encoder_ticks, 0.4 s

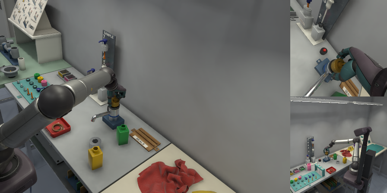R joints 60 44 72 91 -49 42 10, 613 -79 145, -2 -1 -100, 98 17 -2, 56, tips 15 11 124, 24 82 126, 6 82 125, -10 40 66, -21 39 59. Torso joints 564. Base. Camera -160 -702 857, 72 41 -55, 56 -82 13
2734,2545,2867,3079,1490,2523,2166,56,15,11,124,24,82,126,6,82,125,-10,40,66,-21,39,59,564,0,0,2048

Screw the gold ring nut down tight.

2680,2835,3080,2808,1583,2923,1414,50,15,16,124,24,77,126,7,77,125,-10,40,66,-22,40,58,564,0,0,2048
